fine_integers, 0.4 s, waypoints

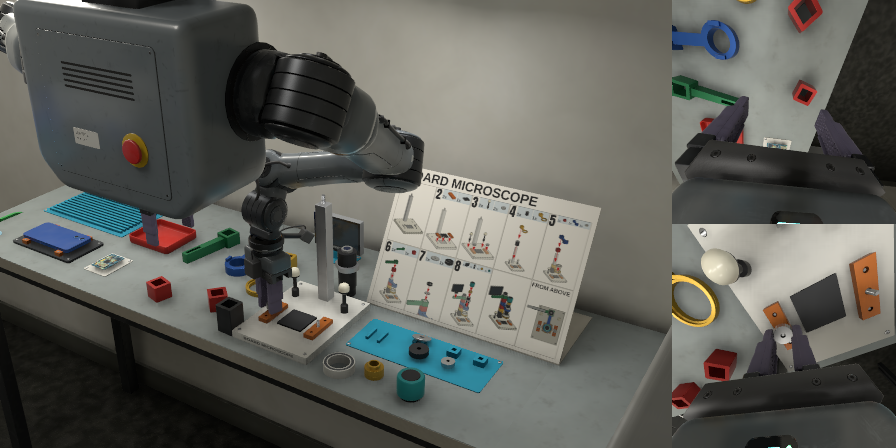R 313 64 41, 0 0 -100, -29 -96 0, 24. L 314 326 139, 0 0 -100, -100 3 0, 94. Base. Camera -789 -844 914, 74 50 -44, 55 -83 -2
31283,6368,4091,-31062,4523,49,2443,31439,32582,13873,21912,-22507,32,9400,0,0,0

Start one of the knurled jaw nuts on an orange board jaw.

31659,6772,4084,-25656,18079,23,1532,31500,32589,13912,22116,-22396,102,9400,-24,-6,0
